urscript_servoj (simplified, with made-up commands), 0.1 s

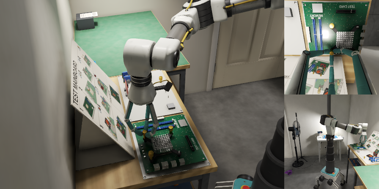R joints 75 -5 -88 89 74 -93 -1, 472 226 56, 0 0 -100, -8 100 0, 10, tips 0 -12 199, 10 6 199, -10 6 199. Torso joints 413. Camera 211 796 681, 33 -73 -60, -92 -38 -6
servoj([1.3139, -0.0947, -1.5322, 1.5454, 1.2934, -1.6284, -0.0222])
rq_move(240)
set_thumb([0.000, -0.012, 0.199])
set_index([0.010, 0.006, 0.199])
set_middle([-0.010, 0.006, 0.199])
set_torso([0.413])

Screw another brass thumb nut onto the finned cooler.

servoj([1.2722, -0.1007, -1.4887, 1.5409, 1.2515, -1.6739, 0.5829])
rq_move(255)
set_thumb([0.000, 0.000, 0.195])
set_index([-0.003, -0.002, 0.194])
set_middle([0.004, -0.004, 0.193])
